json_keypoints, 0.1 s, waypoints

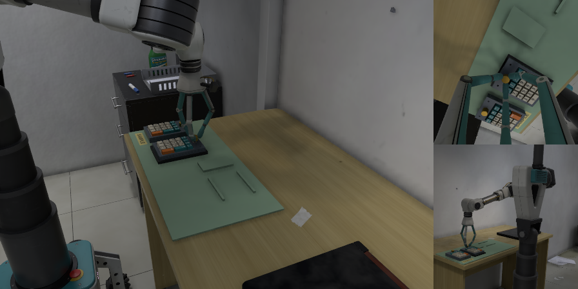R 511 -36 48, 0 -1 -100, -100 0 0, 15, tips 0 -14 199, 12 7 199, -13 7 199. Base. Camera 222 -960 528, 32 82 -47, 93 -37 -2
{"arm": {"points": [510.7, -34.8, 167.8, 528.8, -35.6, 47.9, 493.6, -35.4, 47.8], "thumb": [0.0, -13.8, 198.8], "index": [12.1, 6.5, 199.1], "middle": [-12.6, 7.2, 198.8]}, "base": [0.0, 0.0, 0.000]}

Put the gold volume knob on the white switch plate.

{"arm": {"points": [511.1, -36.4, 163.7, 521.4, -35.8, 43.7, 501.2, -35.7, 43.7], "thumb": [0.0, -8.1, 196.8], "index": [1.9, 1.4, 194.9], "middle": [-3.5, 2.0, 195.6]}, "base": [-0.4, 0.3, 0.000]}
